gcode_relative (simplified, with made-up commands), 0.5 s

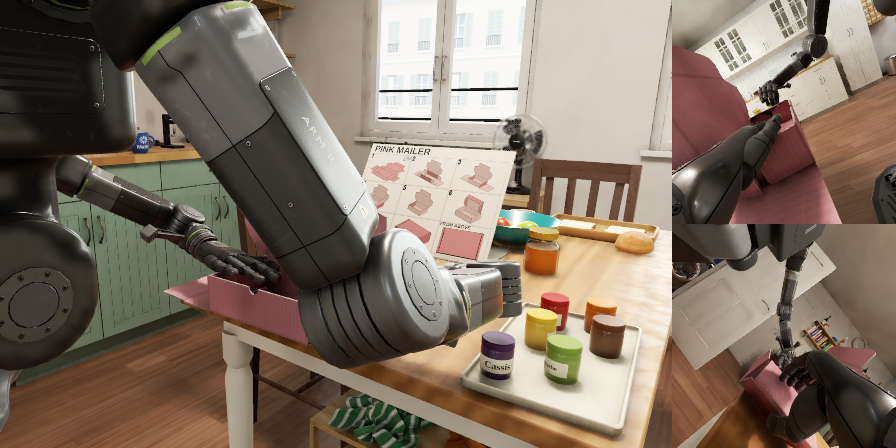R 399 -152 57, 10 70 -71, -28 70 65, 48, tips 15 15 124, 21 78 126, 4 79 125, -12 79 122, -27 81 109. L 386 113 2, -16 -48 -86, -12 88 -46, 27, tips 50 -106 74, 26 -141 101, 4 -154 101, -17 -145 98, -40 -126 78. Base. Camera -186 -553 353, 78 58 -22, 60 -80 1

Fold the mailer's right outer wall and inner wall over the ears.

T1 G91 G1 X8.1 Y33.7 Z13.7 A-5.1 B-0.6 C-1.2 S48.3
T1 M100 (thumb) 0.0 -0.1 1.0
T1 M100 (index) -0.1 1.5 0.0
T2 G91 G1 X0.0 Y0.0 Z0.0 A0.0 B0.0 C0.0 S26.8
T2 M100 (little) 0.0 0.7 2.5
